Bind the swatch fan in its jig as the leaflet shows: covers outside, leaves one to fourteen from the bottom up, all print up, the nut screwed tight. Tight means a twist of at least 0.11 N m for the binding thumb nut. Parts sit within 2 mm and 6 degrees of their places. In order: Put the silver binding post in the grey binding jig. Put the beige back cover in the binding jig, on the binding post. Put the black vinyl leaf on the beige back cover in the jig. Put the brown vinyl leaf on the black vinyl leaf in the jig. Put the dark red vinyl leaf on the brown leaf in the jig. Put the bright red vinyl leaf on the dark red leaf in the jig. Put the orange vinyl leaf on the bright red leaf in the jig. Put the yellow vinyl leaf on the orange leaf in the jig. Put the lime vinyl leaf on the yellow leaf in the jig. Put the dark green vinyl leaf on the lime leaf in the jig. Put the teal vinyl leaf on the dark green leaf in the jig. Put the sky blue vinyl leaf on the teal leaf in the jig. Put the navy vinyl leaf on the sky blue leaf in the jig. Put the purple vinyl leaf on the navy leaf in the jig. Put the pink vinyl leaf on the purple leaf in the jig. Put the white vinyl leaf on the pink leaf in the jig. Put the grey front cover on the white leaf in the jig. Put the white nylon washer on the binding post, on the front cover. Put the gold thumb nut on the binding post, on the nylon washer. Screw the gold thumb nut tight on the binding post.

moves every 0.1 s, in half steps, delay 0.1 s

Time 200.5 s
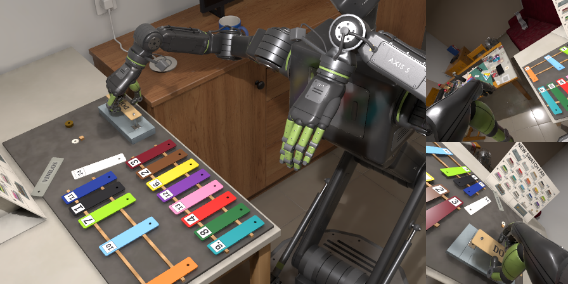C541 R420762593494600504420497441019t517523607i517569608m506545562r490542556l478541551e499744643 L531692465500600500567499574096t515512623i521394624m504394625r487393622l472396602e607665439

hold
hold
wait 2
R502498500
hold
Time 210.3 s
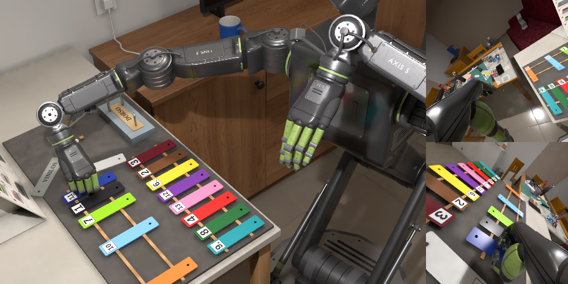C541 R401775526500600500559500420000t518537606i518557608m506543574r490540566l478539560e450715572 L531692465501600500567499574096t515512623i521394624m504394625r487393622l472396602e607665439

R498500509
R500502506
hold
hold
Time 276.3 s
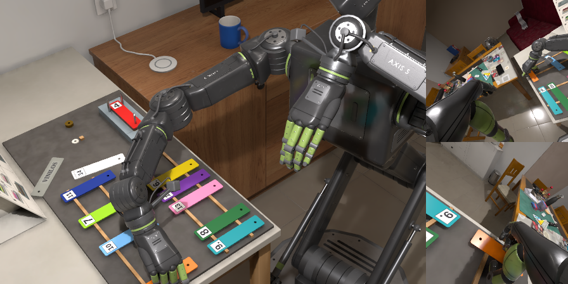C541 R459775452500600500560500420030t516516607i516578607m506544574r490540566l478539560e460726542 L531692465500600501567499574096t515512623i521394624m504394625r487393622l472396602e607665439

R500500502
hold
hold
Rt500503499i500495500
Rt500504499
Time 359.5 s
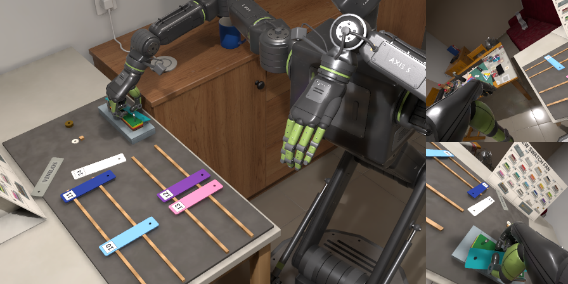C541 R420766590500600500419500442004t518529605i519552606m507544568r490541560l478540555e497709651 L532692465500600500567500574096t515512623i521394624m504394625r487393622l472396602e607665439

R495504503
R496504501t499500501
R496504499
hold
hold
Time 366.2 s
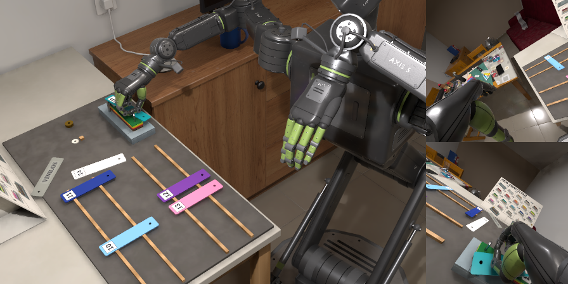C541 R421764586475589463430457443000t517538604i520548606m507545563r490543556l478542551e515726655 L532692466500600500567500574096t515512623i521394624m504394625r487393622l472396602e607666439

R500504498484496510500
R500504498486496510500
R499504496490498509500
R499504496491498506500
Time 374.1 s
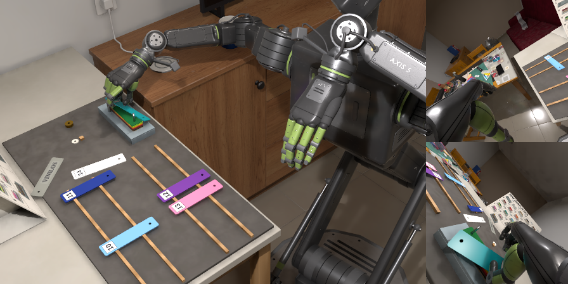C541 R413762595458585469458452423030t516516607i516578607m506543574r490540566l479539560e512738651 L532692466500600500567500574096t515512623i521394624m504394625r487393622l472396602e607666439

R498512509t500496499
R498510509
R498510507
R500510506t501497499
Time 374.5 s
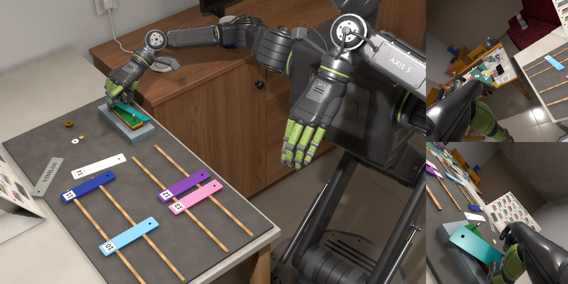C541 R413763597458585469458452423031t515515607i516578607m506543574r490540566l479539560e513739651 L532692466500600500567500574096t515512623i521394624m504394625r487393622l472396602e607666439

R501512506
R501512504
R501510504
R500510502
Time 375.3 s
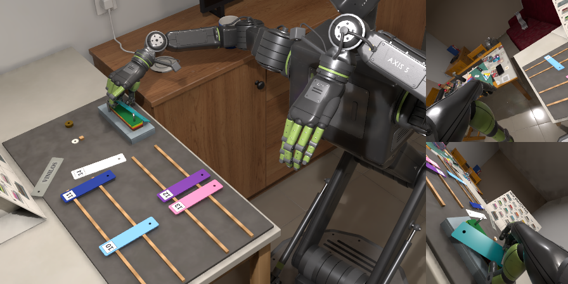C541 R414765599458585469458452424032t516514607i516578607m506543574r490540566l479539560e514740650 L531692466501600500567499574096t515512623i521394624m504394625r487393622l472396602e607666439

Rt500500499
Rt500500499
Rt499500500
hold
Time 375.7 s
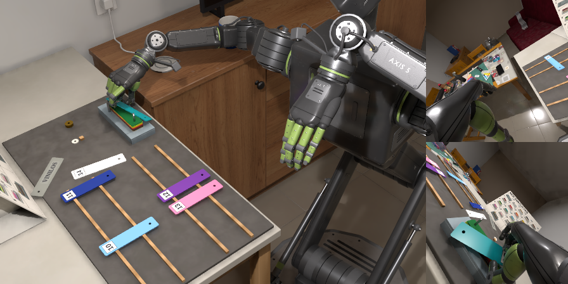C541 R414765599458585469458451424030t516516607i516578607m506543574r490540566l479539560e514740650 L532692466500600500567499574096t515512623i521394624m504394625r487393622l472396602e607666439

hold
hold
hold
hold
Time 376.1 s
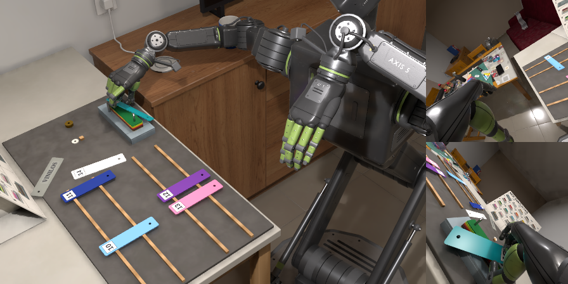C541 R414765599458585469458451424031t515515607i516578607m506543574r490540566l479539560e514740650 L532692466500600500567499574096t515512623i521394624m504394625r487393622l472396602e607666439

hold
hold
hold
hold
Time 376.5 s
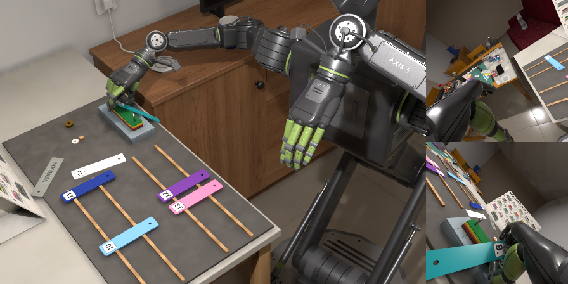C541 R414765599458585469458451424031t515515607i516578607m506543574r490540566l479539560e514740650 L532692466500600500567499574096t515512623i521394624m504394625r487393622l472396602e607666439

hold
hold
hold
hold
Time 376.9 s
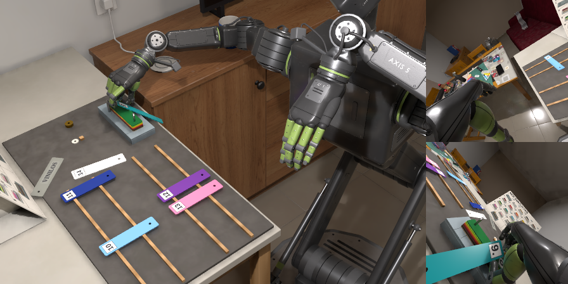C541 R414765599458585469458451424031t515515607i516578607m506543574r490540566l479539560e514740650 L532692466500600500567499574096t515512623i521394624m504394625r487393622l472396602e607666439

hold
hold
hold
hold
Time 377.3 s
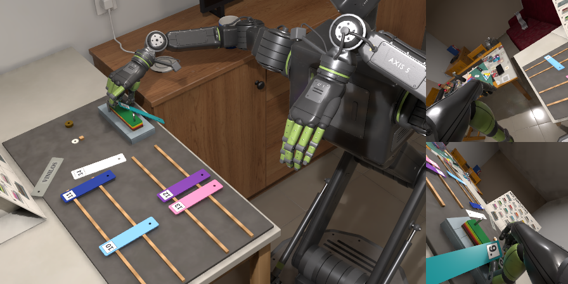C541 R414765599458585469458451424031t515515607i516578607m506543574r490540566l479539560e514740650 L532692466500600500567499574096t515512623i521394624m504394625r487393622l472396602e607666439

hold
hold
hold
hold
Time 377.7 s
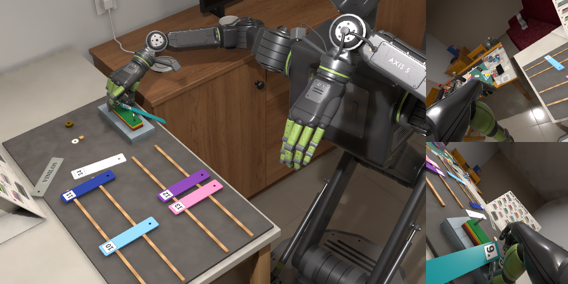C541 R414765599458585469458451424031t515515607i516578607m506543574r490540566l479539560e514740650 L532692466500600500567499574096t515512623i521394624m504394625r487393622l472396602e607666439

hold
hold
hold
hold
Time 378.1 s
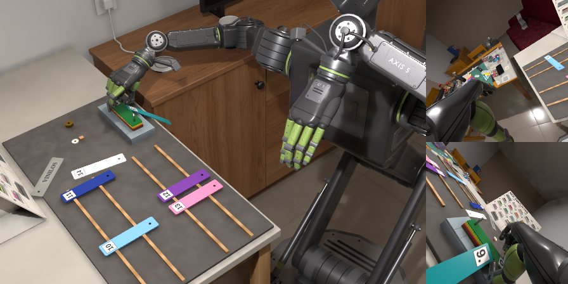C541 R414765599458585469458451424031t515515607i516578607m506543574r490540566l479539560e514740650 L532692466500600500567499574096t515512623i521394624m504394625r487393622l472396602e607666439

hold
hold
hold
hold
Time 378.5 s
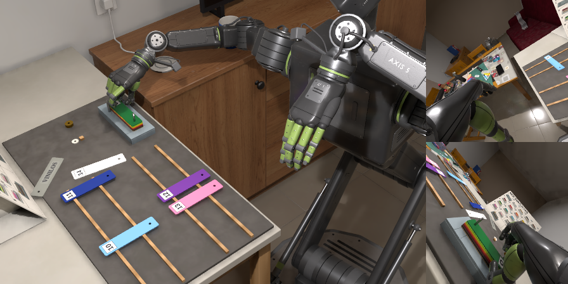C541 R414765599458585469458451424031t515515607i516578607m506543574r490540566l479539560e514740650 L532692466500600500567499574096t515512623i521394624m504394625r487393622l472396602e607666439

hold
hold
hold
hold
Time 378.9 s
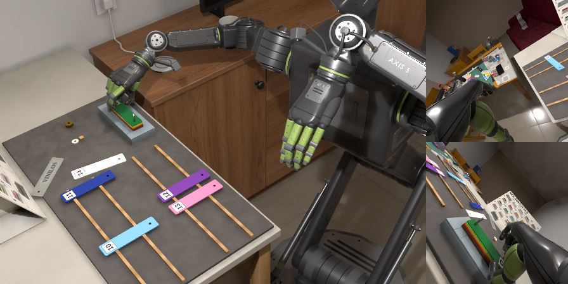C541 R414765599458585469458451424031t515515607i516578607m506543574r490540566l479539560e514740650 L532692466500600500567499574096t515512623i521394624m504394625r487393622l472396602e607666439

hold
hold
hold
hold
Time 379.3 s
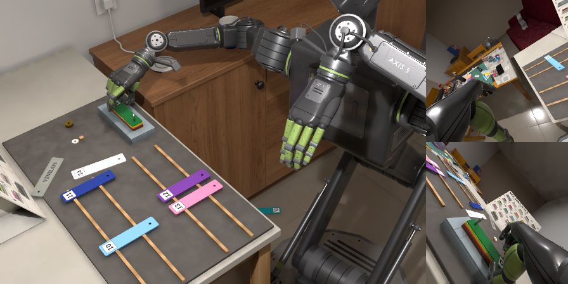C541 R414765599458585469458451424031t515515607i516578607m506543574r490540566l479539560e514740650 L532692466500600500567499574096t515512623i521394624m504394625r487393622l472396602e607666439

hold
R504492499
R507484502
R509474504
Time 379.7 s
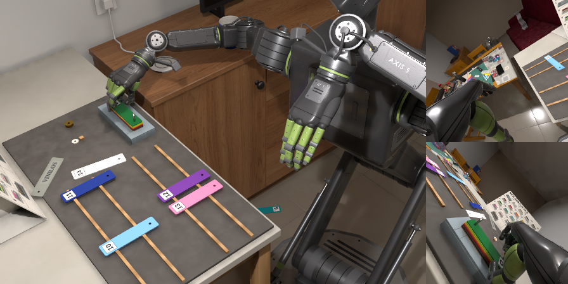C541 R414764599458585469458451423031t515515607i516578607m506543574r490540566l479539560e514740651 L531692466500600500567499574096t515512623i521394624m504394625r487393622l472396602e607666439

R510466506
R514460507
R521458509501500498500
R533454510504504491500
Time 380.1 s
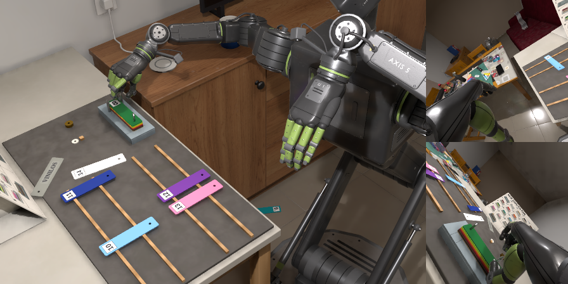C541 R417757601458585469458452423031t515515607i516578607m506543574r490540566l479539560e517737652 L532692466500600500567499574096t515512623i521394624m504394625r487393622l472396602e607666439

R548452511506506484500
R563450511511508479500
R573448511515510476500
R577450512514512474500
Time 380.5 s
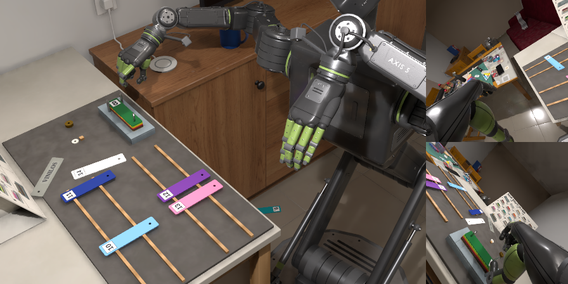C541 R429747604468592477448463423031t515515607i516578607m506543574r490540566l479539560e525724657 L532692466500600500567499574096t515512623i521394624m504394625r487393622l472396602e607666439

R579456511514514474500
R582466512514514474500
R583472512514514474500e539500498
R582478512515516476500e510566491
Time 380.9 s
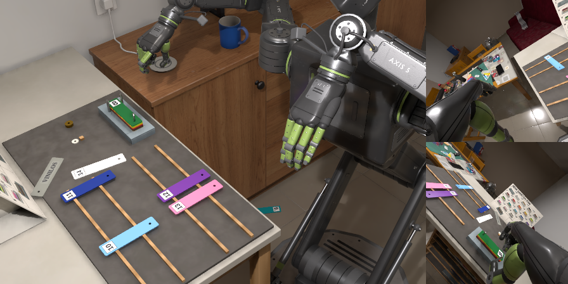C541 R445739607483598488436480425031t515515607i516578607m506543574r490540566l479539560e534714658 L532692466500600500567499574096t515512623i521394624m504394625r487393622l472396602e607666439

R576482514513516478500e495584489
R556488511510512483500e489558490
R538492505507508488500e490530494
R518494499e493510498
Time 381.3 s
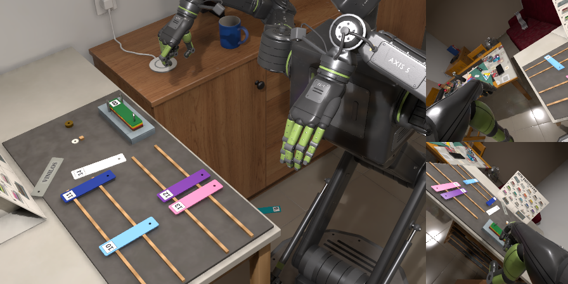C541 R462736611498600499426498432031t515515607i516578607m506543574r490540566l479539560e535729655 L532692466500600500567499574096t515512623i521394624m504394625r487393622l472396602e607665439

Re496502499
hold
hold
hold
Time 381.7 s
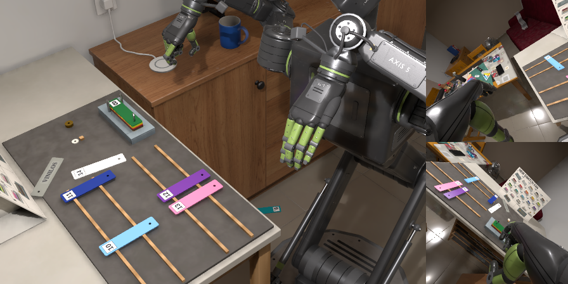C541 R464736611500600500426500433031t515515607i516578607m506543574r490540566l479539560e535729655 L532692466500600500567500574096t515512623i521394624m504394625r487393622l472396602e607665439

hold
hold
R501498496
hold
R499498496
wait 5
B497500498
B490500491
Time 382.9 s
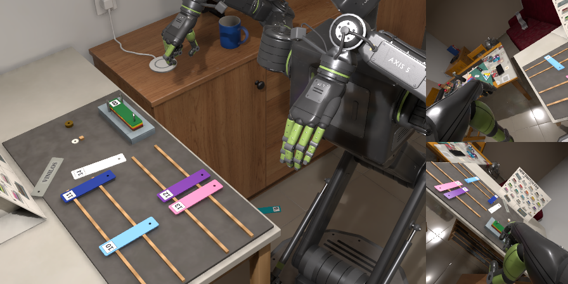C541 R464736611500600500426500433031t515515607i516578607m506543574r490540566l479539560e535729656 L532692466500600500567499574096t515512623i521394624m504394625r487393622l472396602e607665439

B480499482
B469499473
B459499465
B452499458
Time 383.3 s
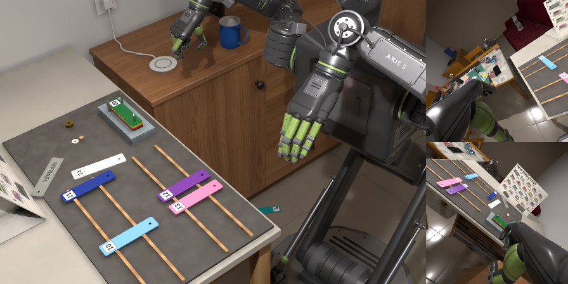C541 R471736621500600501423501437031t515515607i516578607m506543574r490540566l479539560e545729663 L532693473501600501570499571096t515512623i521394624m504394625r487393622l472396602e607665444

B446499453
B443499450
B442499449
B443499450
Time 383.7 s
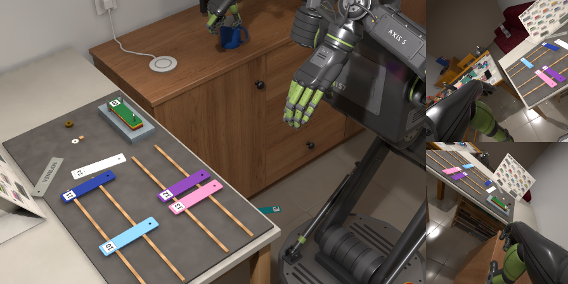C541 R499736653500600500415500448031t515515607i516578607m506543574r490540566l479539560e577729683 L538692497501600500579499561096t515512623i521394624m504394625r487393622l472396602e607665457

B447500454
B452500458
B459499464
B467499471
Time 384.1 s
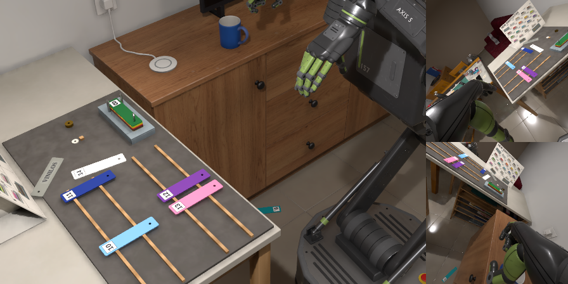C541 R531736680500600500408500461031t515515607i516578607m506543574r490540566l479539560e612729699 L548692521500600500587500549096t515512623i521394624m504394625r487393622l472396602e610665470

B478499481
B489499490
hold
hold
